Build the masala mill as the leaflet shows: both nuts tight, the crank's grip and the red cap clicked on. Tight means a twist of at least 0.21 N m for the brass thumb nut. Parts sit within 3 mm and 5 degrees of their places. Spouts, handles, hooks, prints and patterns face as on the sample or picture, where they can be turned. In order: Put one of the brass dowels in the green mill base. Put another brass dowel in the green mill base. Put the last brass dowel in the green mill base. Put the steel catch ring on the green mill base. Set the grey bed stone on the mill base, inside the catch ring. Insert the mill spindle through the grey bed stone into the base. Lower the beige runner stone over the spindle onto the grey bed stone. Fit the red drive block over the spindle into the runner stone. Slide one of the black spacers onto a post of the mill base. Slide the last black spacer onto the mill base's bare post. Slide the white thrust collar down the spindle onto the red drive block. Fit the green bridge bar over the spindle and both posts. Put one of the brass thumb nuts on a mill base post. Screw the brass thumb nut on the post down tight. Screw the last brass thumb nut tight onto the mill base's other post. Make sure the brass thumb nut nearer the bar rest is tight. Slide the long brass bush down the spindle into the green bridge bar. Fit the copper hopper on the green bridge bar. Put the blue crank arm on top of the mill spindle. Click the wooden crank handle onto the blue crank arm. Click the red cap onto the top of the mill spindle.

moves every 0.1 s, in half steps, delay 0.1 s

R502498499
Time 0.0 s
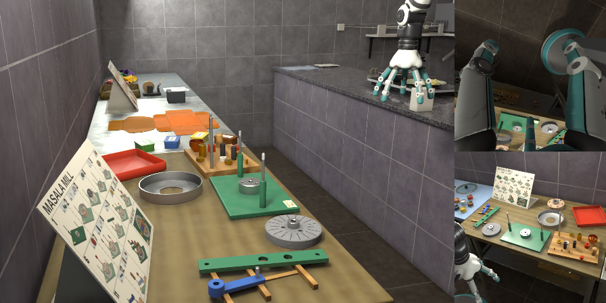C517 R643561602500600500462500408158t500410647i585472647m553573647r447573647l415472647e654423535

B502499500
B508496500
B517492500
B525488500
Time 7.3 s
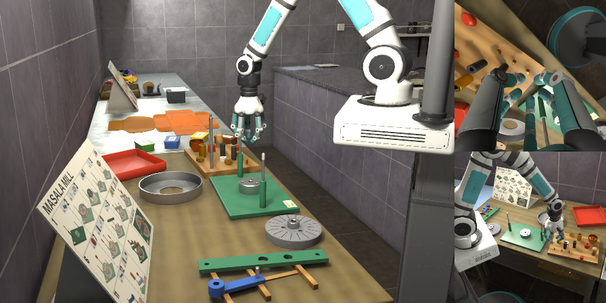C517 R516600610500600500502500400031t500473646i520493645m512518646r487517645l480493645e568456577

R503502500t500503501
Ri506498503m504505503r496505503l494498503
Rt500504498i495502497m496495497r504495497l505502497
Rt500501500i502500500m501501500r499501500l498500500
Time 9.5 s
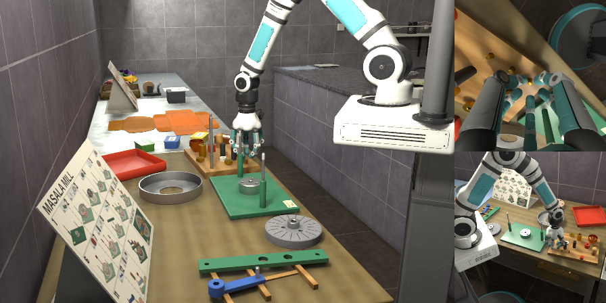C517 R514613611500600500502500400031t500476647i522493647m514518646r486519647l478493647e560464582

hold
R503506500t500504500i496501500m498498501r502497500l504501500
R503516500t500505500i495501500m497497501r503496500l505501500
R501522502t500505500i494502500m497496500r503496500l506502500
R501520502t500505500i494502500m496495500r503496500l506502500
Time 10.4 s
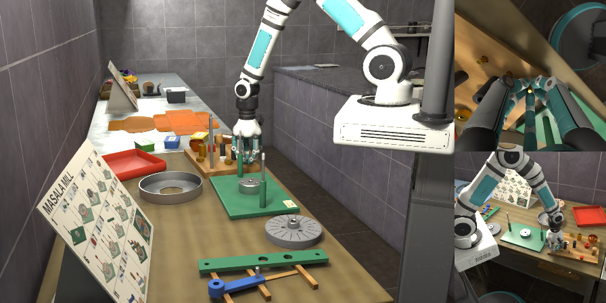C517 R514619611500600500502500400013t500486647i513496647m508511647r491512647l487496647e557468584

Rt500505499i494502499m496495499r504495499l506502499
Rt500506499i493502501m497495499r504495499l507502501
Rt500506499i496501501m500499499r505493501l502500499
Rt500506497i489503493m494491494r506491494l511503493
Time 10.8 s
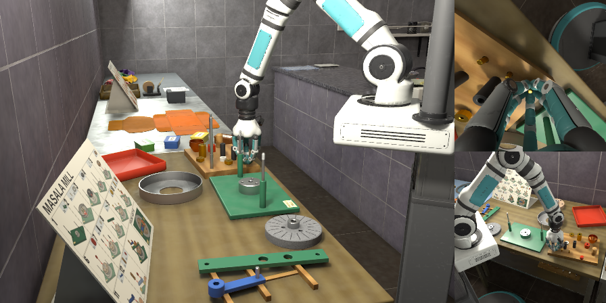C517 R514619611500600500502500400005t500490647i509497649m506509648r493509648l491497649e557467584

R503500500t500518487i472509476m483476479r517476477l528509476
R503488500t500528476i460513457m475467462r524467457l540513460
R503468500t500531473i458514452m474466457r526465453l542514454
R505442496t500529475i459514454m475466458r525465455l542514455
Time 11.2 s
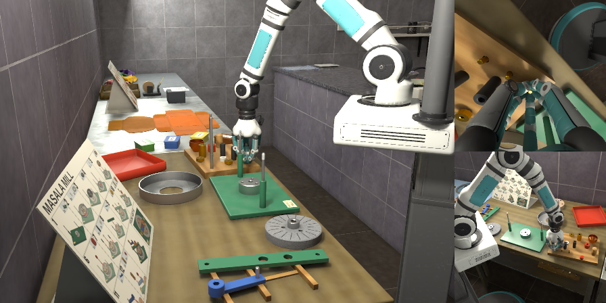C517 R514617611500600500502500400001t500492646i508498647m505507646r494507647l492497647e558466583

R508426491i459513455
R522420473m476466459l541514456
R534426453500502500500t500528476r526465455
R541436432
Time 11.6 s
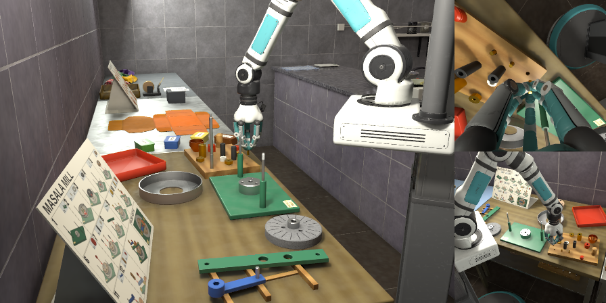C517 R517602607500600500502500400001t500493645i507498647m505507646r494507647l492498647e570455574

R541448422499504498500
R533458413499504498500
R524468407499504498500
R509478401498506501500
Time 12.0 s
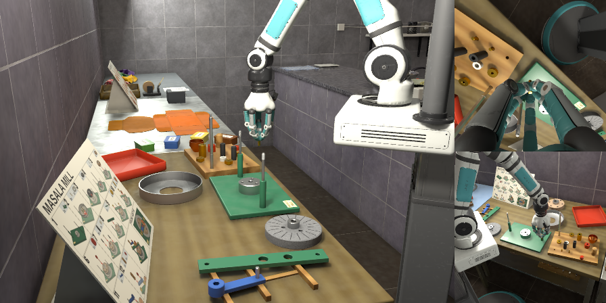C517 R525591590500600501499501400001t500492645i508498647m505507646r494507647l492498647e582447562

R495488400498506501500
R477498403499504498500
R460510410499504498500
R446524418497504500500
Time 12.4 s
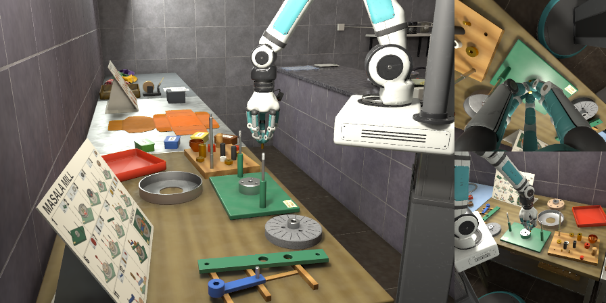C517 R523589568500600501495501400001t500492645i508498647m505508646r494507647l492498647e582446555

R440536427497504500500
R446546444498504501500
R457552458
R474546477
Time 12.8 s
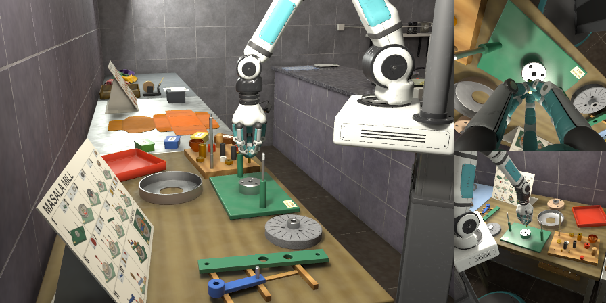C517 R511598554501600501493501400001t500492645i507498647m505507646r494507647l492498647e567452552

R488534491
R497518500
R503510500t500527477i459513455r526465454l541515456
R503504500
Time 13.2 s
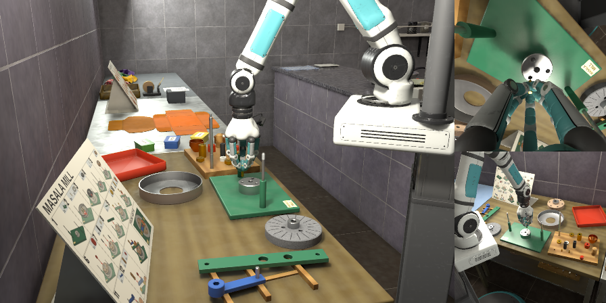C517 R508604551500600500492500400001t500492645i508498647m505507646r494507647l492498647e562455551

hold
hold
hold
R501504502496500501500
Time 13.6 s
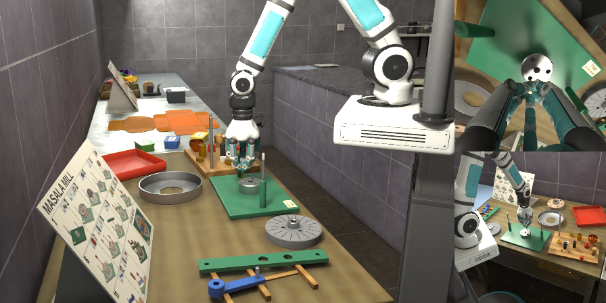C517 R508605551500600500492500400001t500492645i507498647m505507646r494507647l492498647e562456551

R501510502494500502500
R502512503494500502500
R504512502494500502500
R503512500
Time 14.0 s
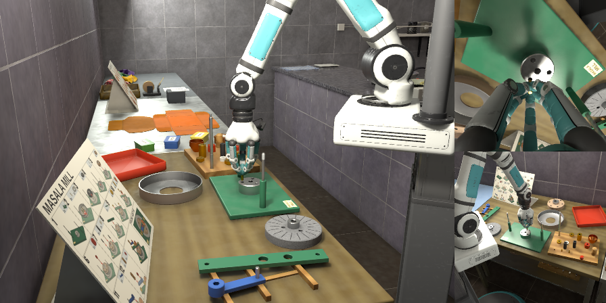C517 R508608551499600496492495400001t500492645i508498647m505507646r495507647l492498647e560457552

R503514500
R504514499
R506514501t500527479r526465453
hold
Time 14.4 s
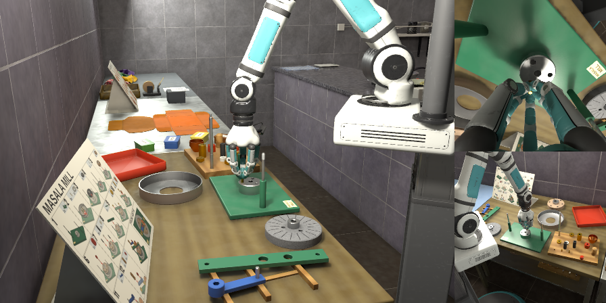C517 R508611551499600495492495400001t500493645i507498647m505507646r494507647l492498647e558458553

hold
hold
R503508500502500499500
R503514500504500499500
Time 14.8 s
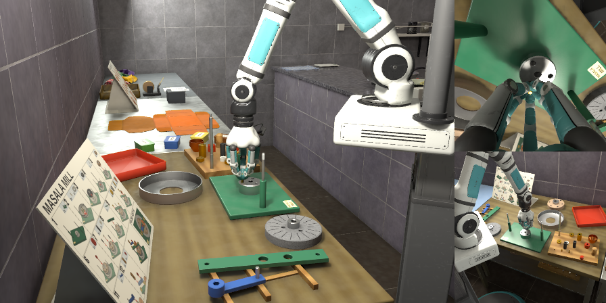C517 R508611551499600496492496400001t500492645i507498647m505507646r495507647l492498647e557459553

R502516499506500498500
R502516499506500498500
R504514499
R506516501
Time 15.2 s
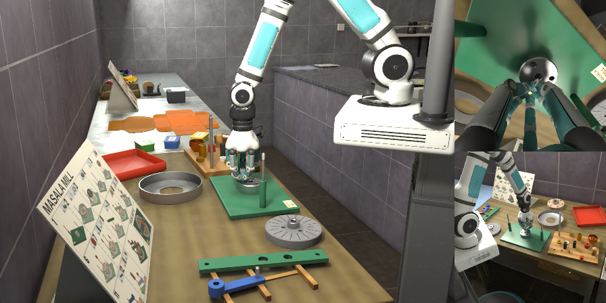C517 R508613551500600499492499400001t500492645i507498647m505507646r495507647l492498647e555460551

R508520501t500529475i459513456m475466458r525466456l542513455
R508524501
hold
hold
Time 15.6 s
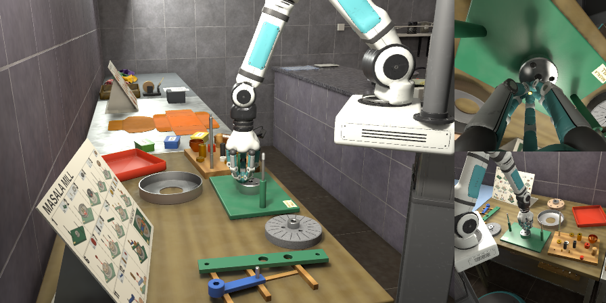C517 R508613551499600499492499400001t500493645i507498647m505507646r494507647l492497647e555460551

R503510500t500516489i476508481m486480482r515479481l525508481
R501498502t500500501i499500500m500499500r500499500l501500500
R501498502t500499500i501500500m501500500r500501500l500500499
R501498502l500500499
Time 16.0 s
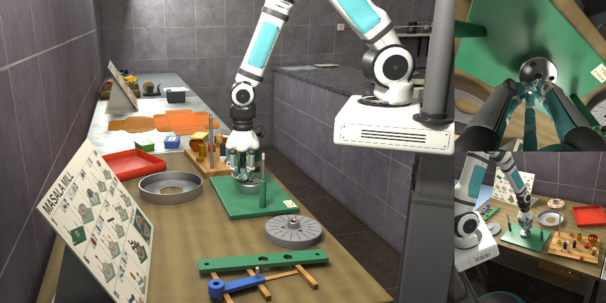C517 R508613551500600499492499400005t500490646i510497648m506509647r493509648l490497648e556460551

Rt500500499i499500499m500500499r500500499l500500499
Rt500500499i499500499r500500499
Rt500496499i502499499m502502499r497503499l496499500
R503494500t500490500i509497498m505507499r494507499l490497499
R503480500t500487501i512496499m507510500r493510499l486496499
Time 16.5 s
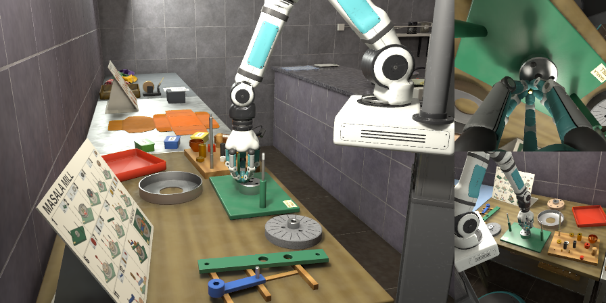C517 R508613551500600499492499400012t500486645i513496647m508511646r491512646l487496647e556460551

R505462503m506508501r495508500l490497500
R517442515500502500500t500496501l495498501
R529426528500504500500
R542422543500506500500
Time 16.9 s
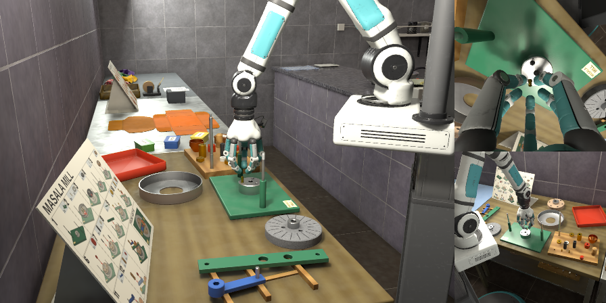C517 R511601554500600499491499400031t500477647i522493647m513519647r486519646l477493647e567453552

R553428558500508500500
R556436568500510497500
R553444578500510497500
R545456587502512499500
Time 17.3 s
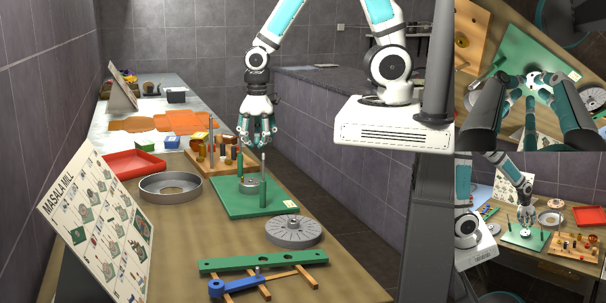C517 R522587568500600499484499401031t500477647i523493647m514519647r486519646l477492647e585446556

R539466594502512499500
R526482601500514500500
R510498607500514500500
R494516606502514499500
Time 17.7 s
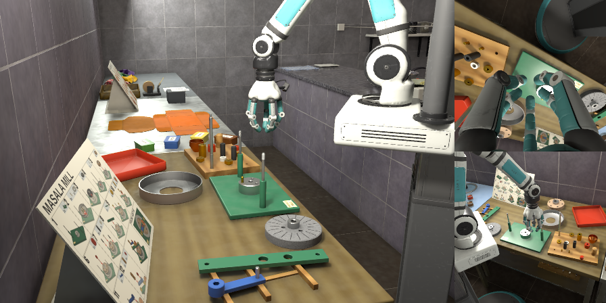C517 R527582589499600499474499403031t500477647i523493647m514519647r486519646l477492647e589445560

R481530602502514499500
R467544594502512499500
R461554586502510499500
R457564577503510500500
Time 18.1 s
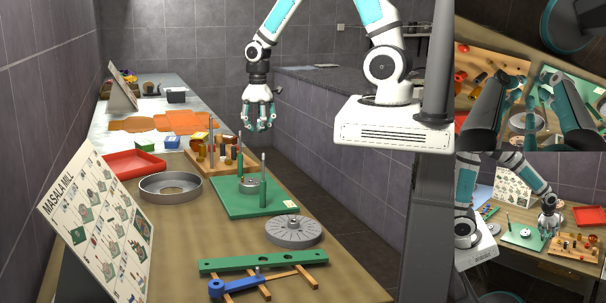C517 R520591610501600499465499406031t500477647i523493647m514519647r486519646l477492647e576452573

R455570566503508500500
R461574551501506502500
R470574536501506502500
R483560521
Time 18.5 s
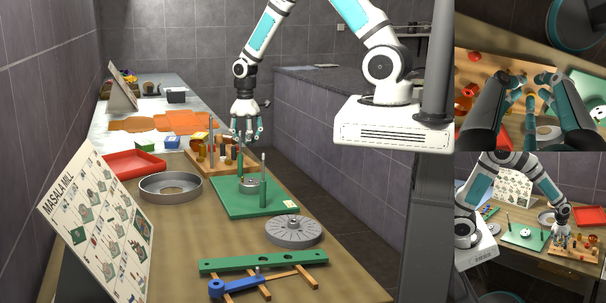C517 R512607621501600499460499408031t500477647i523493647m514519647r486519646l477492647e562464585

R495542507
R503524500
R503512500
R502504499
